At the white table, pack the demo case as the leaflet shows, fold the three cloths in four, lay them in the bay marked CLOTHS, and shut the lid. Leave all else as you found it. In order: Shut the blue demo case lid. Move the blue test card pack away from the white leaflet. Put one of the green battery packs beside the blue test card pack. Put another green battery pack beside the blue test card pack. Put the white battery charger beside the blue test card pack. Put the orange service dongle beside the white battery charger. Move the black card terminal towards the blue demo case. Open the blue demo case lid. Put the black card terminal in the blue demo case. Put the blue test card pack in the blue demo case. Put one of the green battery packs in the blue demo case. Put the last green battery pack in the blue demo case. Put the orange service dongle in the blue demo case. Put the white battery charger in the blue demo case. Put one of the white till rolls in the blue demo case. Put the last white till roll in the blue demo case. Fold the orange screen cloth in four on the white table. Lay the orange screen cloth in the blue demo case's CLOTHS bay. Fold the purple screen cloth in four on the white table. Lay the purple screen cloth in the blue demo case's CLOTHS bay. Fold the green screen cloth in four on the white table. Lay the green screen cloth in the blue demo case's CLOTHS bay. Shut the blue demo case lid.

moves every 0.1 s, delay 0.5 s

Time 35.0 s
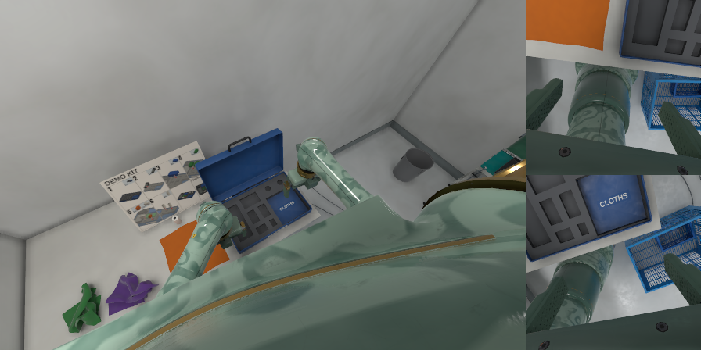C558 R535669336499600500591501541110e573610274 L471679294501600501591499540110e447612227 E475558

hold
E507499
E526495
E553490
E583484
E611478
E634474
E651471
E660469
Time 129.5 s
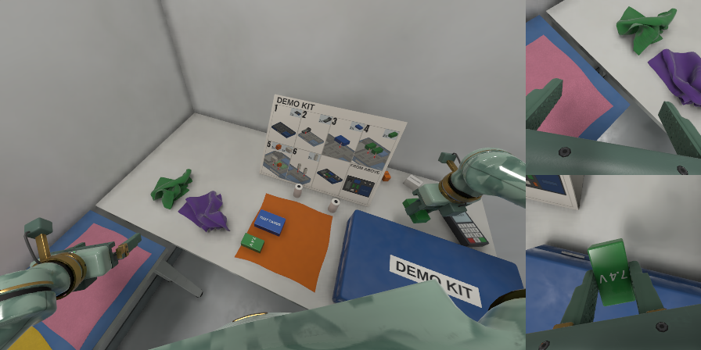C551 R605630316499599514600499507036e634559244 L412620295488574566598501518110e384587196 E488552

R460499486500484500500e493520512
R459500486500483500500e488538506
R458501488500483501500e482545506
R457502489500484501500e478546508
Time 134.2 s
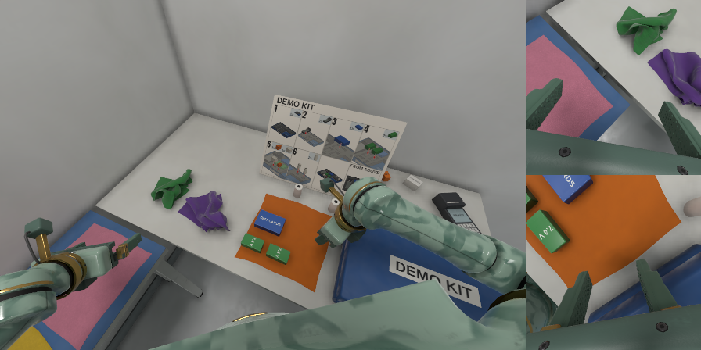C551 R545633304488598514577500564052e614590261 L412620295488574566598501518110e384587196 E488552

R534499517504516499500e509482492
R534499518504516499503e507486492
R533500518503517500500e504492492
R534500518503517500500e502497492
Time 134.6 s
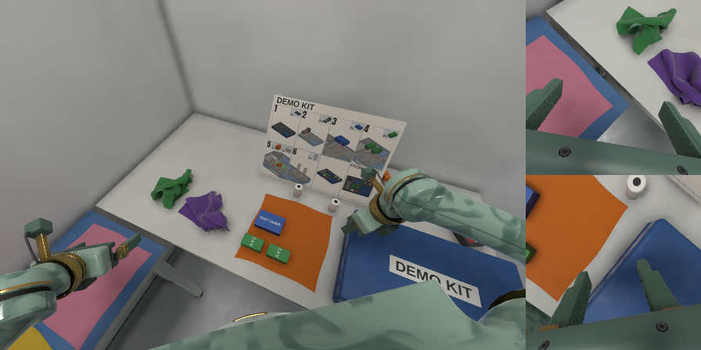C551 R563629308491598519591500542055e627573256 L412620295488574566598500518110e384587196 E488552

R533499517504516499500
R533499517504517499503
R534499518504517499500
R534500517504517499500
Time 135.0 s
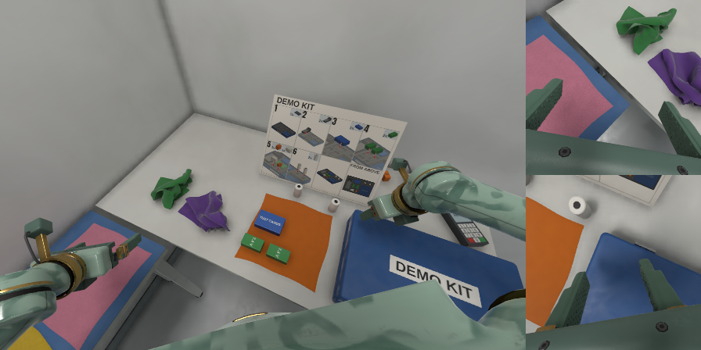C551 R578628315498596526598498518058e632565252 L412620295488574566598500518110e384587196 E488552

R533500517504517499500
R533499517504516499503
R534499517504516499500
R534499517504517500500
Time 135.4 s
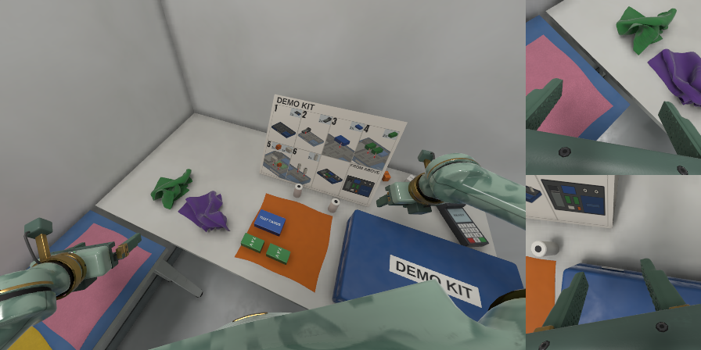C551 R594628323505595531600497491061e632564248 L412620295488574566598501518110e384587196 E488552

R533500517504517500500
R532502518504516499500
R529508520503514498500e493511514
R525515522503513498503e488520517
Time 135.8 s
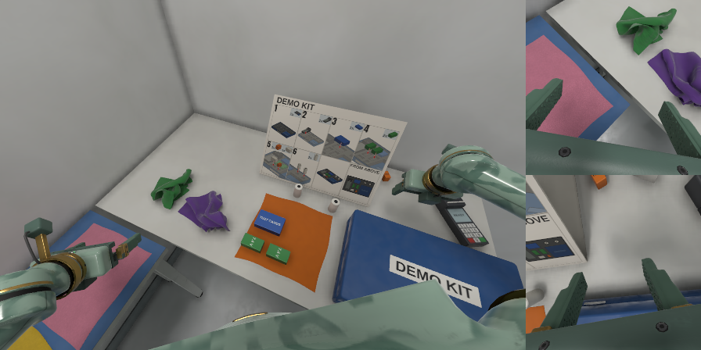C551 R607628330514593533595497468064e632566248 L412620295488574566598501518110e384587196 E488552

R521523525504512498500
R519529528504511497500
R516530527503509497500
R513528525502508497500
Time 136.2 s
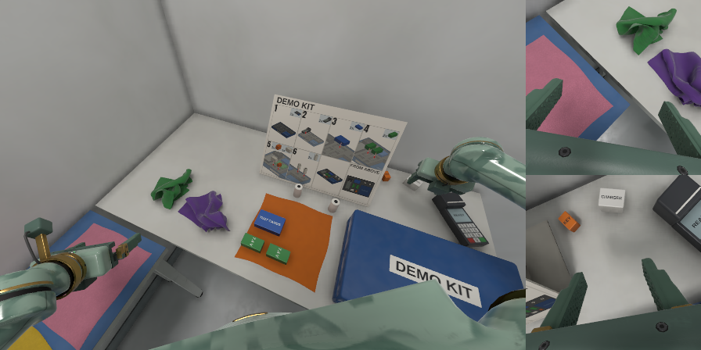C551 R622629337523591533584500445064e631567252 L412620295488574566598501518110e384587196 E488552

R509521519502506497500
R505513512502504498500
R502506505
hold
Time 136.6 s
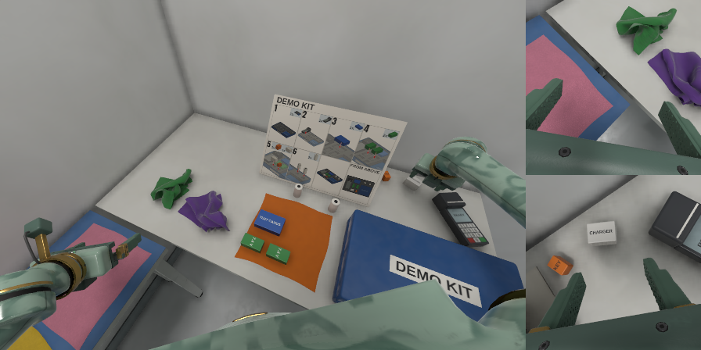C551 R634639350533589532569500428067e623578261 L412619295488574566598501518110e384587196 E488552

R500500500
hold
R500500500
R501502501
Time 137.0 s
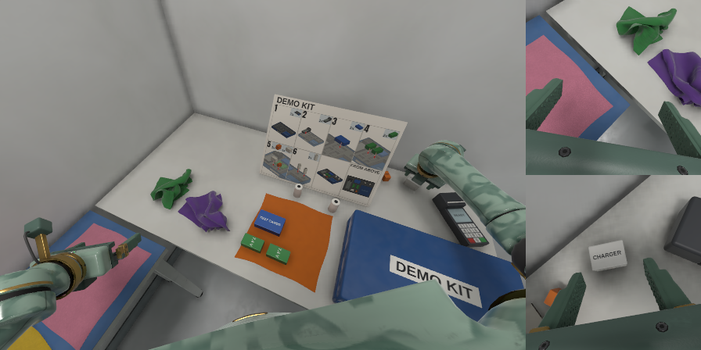C551 R639648357539587530562500422067e615585270 L412619295488574566598501518110e384587196 E488552

R502506503
R503511505
R505515507
R507516507
R506516506
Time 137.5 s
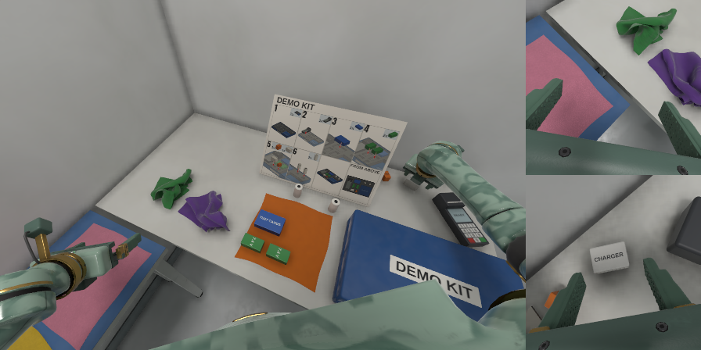C551 R639649359539587531562500421067e614585271 L412620295488574566598501518110e384587196 E488552

R505512504
R503507502
R502502501
R501501500
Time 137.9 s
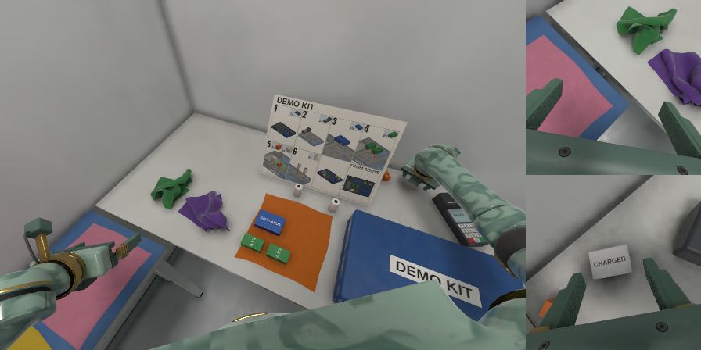C551 R641654361539587531562500421067e611586275 L412620295488574566598501518110e384587196 E488552

hold
hold
R500499500500500500497
hold
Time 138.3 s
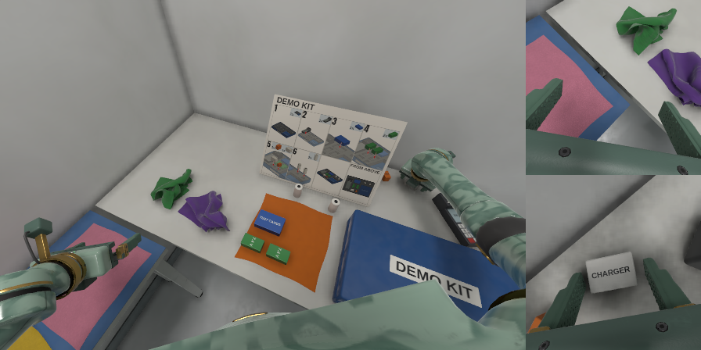C551 R643659363539587531562500422067e607587279 L412620295488574566598501518110e384587196 E488552

R500499500500500500497
hold
R500500500500500500497
hold
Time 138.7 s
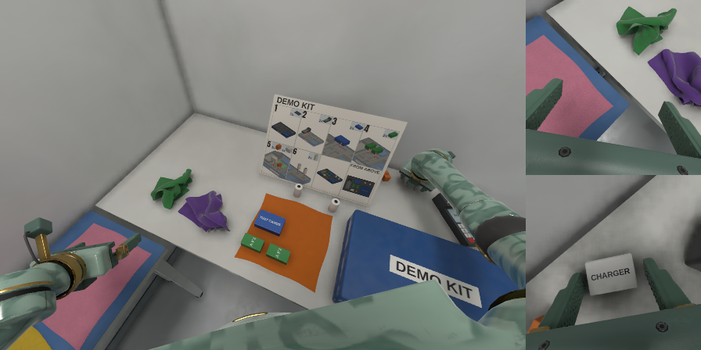C551 R643659363539587531562500422067e607587279 L412620295488574566598501518110e384587196 E488552

R500500500500500500497
hold
R500499499500500500497
hold
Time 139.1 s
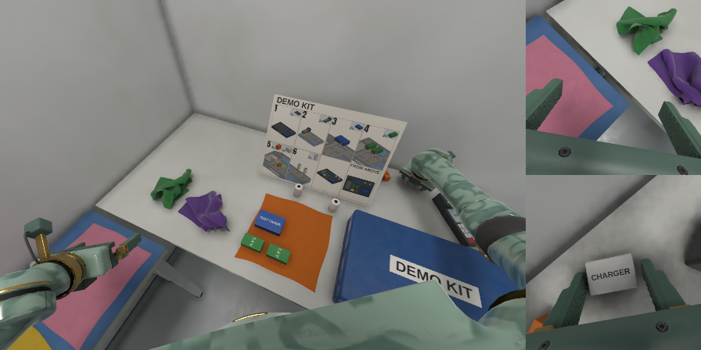C551 R643659363539587531562500422058e607587279 L412620295488574566598501518110e384587196 E488552

R500500500500500500497
hold
R500499500500500500497
hold
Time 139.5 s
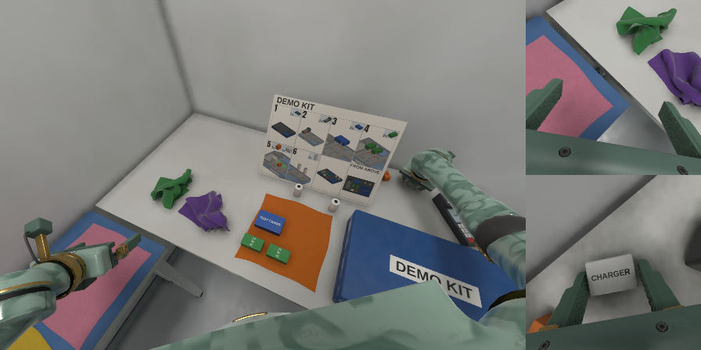C551 R643659363539587531562500422052e607587280 L412620295488574566598501518110e384587196 E488552

R500499500500501500497
hold
hold
R500500499
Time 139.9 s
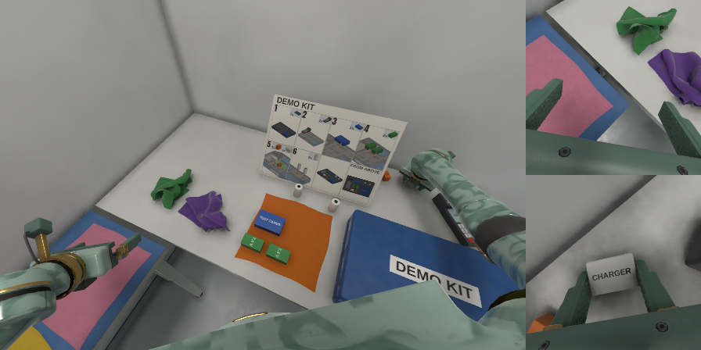C551 R643659363539587531562500422048e607587280 L412620295488574566598501518110e384587196 E488552

hold
R500498500
R499493499
R498486498
R495475495500499500500
